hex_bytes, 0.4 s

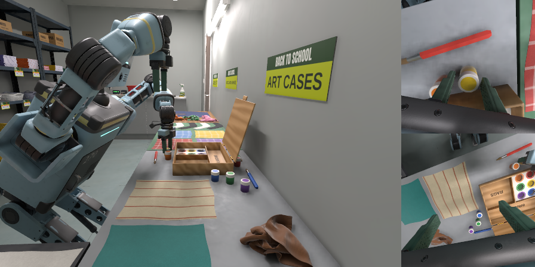R -148 20 789, 0 100 0, 4 0 100, 110. L -178 361 1100, 0 100 0, 37 0 93, 47. Base. Camera 398, 0 23 97, 100 -2 0

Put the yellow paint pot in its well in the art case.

80080080080080080000080180180480080080098C800800800
